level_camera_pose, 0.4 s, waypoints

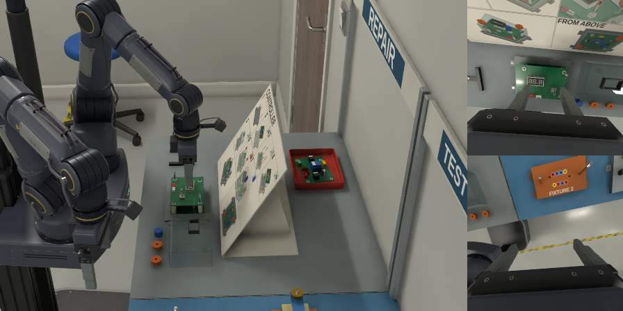R -270 936 1019, 0 100 0, -7 0 -100, 110. L -117 1046 1484, 1 100 0, 5 -1 -100, 58. Base. Camera 2002, 0 55 83, 100 0 0
R432734505500600500493500400110 L471761621501600500505499400058 B500500500

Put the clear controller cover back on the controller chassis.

L474763586501600500505500400058
